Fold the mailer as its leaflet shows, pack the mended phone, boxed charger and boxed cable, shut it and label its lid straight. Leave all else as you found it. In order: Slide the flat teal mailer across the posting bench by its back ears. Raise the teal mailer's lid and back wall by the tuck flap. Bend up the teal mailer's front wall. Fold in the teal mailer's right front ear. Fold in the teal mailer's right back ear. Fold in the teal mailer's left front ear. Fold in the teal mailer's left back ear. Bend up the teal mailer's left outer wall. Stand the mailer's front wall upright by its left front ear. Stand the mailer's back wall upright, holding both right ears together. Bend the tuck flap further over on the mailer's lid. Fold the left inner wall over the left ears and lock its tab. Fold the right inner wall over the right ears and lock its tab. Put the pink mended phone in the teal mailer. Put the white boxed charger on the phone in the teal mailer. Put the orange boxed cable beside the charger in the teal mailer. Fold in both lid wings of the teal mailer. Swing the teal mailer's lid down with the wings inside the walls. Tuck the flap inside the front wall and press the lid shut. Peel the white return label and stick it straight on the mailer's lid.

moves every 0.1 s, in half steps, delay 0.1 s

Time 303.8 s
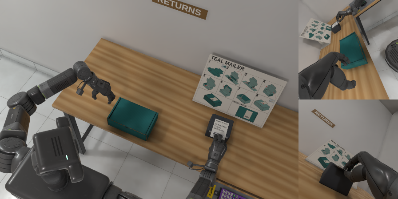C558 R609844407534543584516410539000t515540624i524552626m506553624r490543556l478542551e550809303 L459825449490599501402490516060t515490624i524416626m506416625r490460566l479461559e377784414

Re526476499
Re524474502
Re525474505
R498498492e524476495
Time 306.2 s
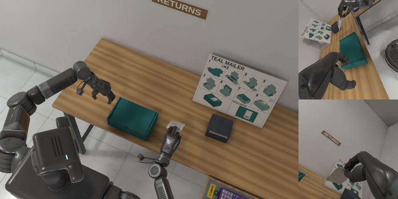C558 R546820407537539584516408536000t514541623i524550625m506554625r490543556l478542551e544813282 L459825449490599501402490516060t515490624i524416626m506416625r490460566l479461559e377784414

R389498544e434544557
R390498549501500498500
R393502553
R396504555
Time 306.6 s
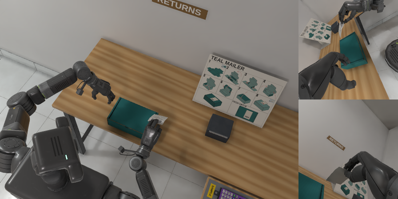C558 R523820416538538584516407534000t514541623i524550625m506554625r490543556l478542551e530822293 L459825449490599501402490516060t515490624i524416626m506416625r490460566l479461559e377784414

R398506556
R409504549e436512562
R443502530
R481498509
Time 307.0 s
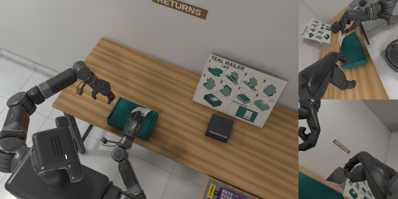C558 R503821427538538584515407534000t514541623i524550625m506554625r490543556l478542551e515827306 L459825449490599501402490516060t515490624i524416626m506416625r490460566l479461559e377784414

hold
hold
hold
hold
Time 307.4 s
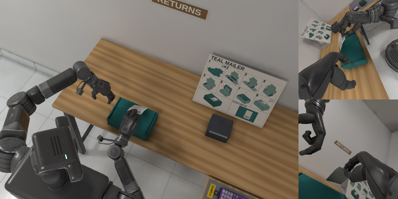C558 R500821429538538584515407534000t514541623i524550625m506554625r490543556l478542551e513827308 L459825449490599501402490516060t515490624i524416626m506416625r490460566l479461559e377784414

R502498497
R505500496t502510497i497492497m500495498
hold
hold
hold
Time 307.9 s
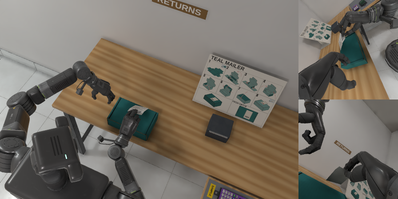C558 R501821428538538584515407534000t514541624i523550625m506554625r490543556l478542551e514827308 L459825449490599501402490516060t515490624i524416626m506416625r490460566l479461559e377784414

R498502499504504505500
R496508500506508510500
R496512500506510513500
R497512501506510513500
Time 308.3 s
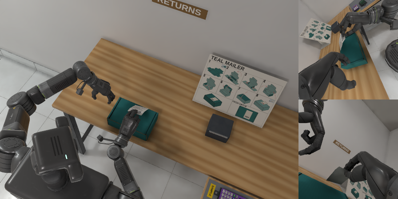C558 R500822429539537584519407532000t514541624i523550625m506553625r490543556l478542551e512827309 L459825449490599501402490516060t515490624i524416626m506416625r490460566l479461559e377784414

R497512501506510513500
R496510500505508512500
hold
R499500497501502503500
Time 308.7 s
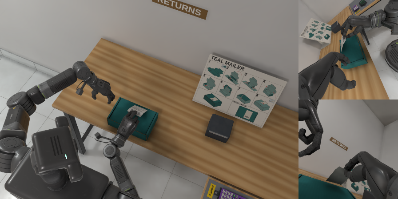C558 R499825429541538583529408527000t514541624i523550625m506553625r490543556l478542551e507828311 L459825449490599501402490516060t515490624i524416626m506416625r490460566l479461559e377784414

R502498497
hold
hold
R504506498500498500500 L522500499
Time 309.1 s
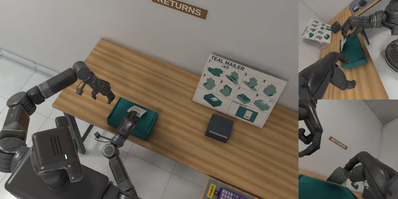C558 R499825429541538583531409527000t514541624i523550625m506553625r490543556l478542551e506828311 L459825449490599501402490516060t515490624i524416626m506416625r490460566l479461559e377784414

R504514498499496502500 L542502499
R503522495492496507500 L556504500
R499524490482498511500 L556504500
R495524488477498512500 L554504499
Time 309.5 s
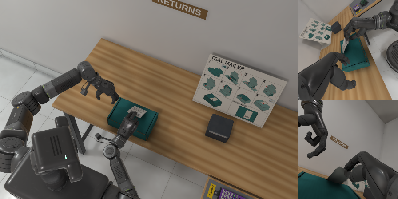C558 R500828429539540583532410529000t514541624i523550625m506553625r490543556l478542551e507828310 L465826450490599501402490516060t515490624i524416626m506416625r490460566l479461559e383785415

R495524488474500513500 L554502499
R497526489471500513500e485504489 L554502499
R498526492470500512500e498502499 L555506497
R499518495478500510500i499493497e509500505 L570516487
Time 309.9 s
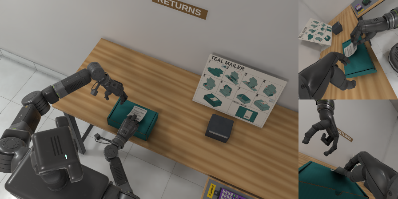C558 R499834427534558574539419545000t514541624i523550625m506553625r490543556l478542551e503829306 L476827450490599501402490516060t515490624i524416626m506416625r490460566l479461559e394784416

R499508497487500506500e512498507 L587528479
R499502497e509498505 L591536472
L579538472
L548538482
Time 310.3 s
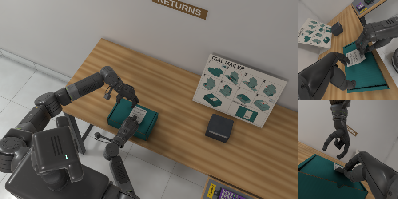C558 R499838426531567567543427553000t515541624i524550625m506553625r490543556l478542551e505829307 L492833447489599501402489516060t515490624i524416626m506416625r490460566l479461559e408785414

L519536495
L498526503502500501500
L492516502502500504500
L490508501
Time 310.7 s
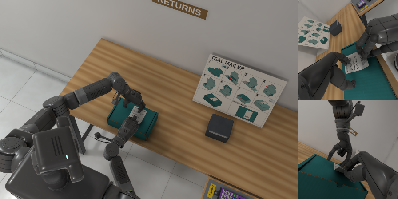C558 R498838426531567567543427553000t515541624i524550625m506553625r490543556l478542551e505829307 L498840446489599501402489516060t515490624i524416626m506416625r490460566l479461559e414787412

L490508501502500504500
L491508499502500504500
hold
L493508500
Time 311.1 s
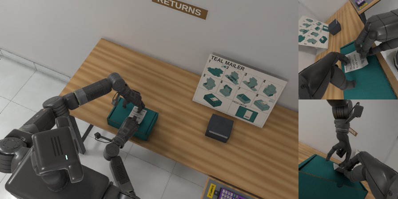C558 R498838426531567567543427553000t515541624i524550625m506553625r490543556l478542551e505829307 L497841446488599503402487516060t515490624i524415626m506415625r490460566l479461559e414787412

hold
hold
hold
Li500501500
Lm500501501
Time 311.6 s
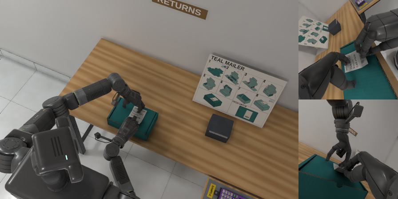C558 R498838426531567567543427553000t515541624i524550625m506553625r490543556l478542551e505829308 L497841446488599503402488516060t515490624i524415625m506415625r490460566l479461559e414787412

Li500502500
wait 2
Rt501505499i499497499m500498499
Rt501500500i500499500m500499500
Rt500499500i500501500m500501500 Li500499500
Rt500498500i500502500m500502500
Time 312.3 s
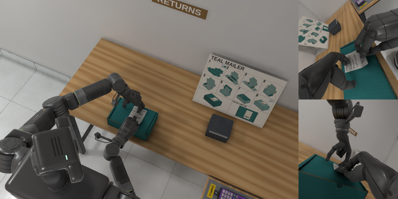C558 R498838426531567567543427553000t515540624i524551625m506554625r490543556l478542551e505829308 L497841446488599503402488516060t515490624i524417625m506415625r490460566l479461559e414787412

Rt500498500i500503500m500503500
Rt500497500i500503500m500503500
Rt500492500i500510500m500506500r500498503l501498502
Rt501491500m500506500r500497504l500499502 Li500499500
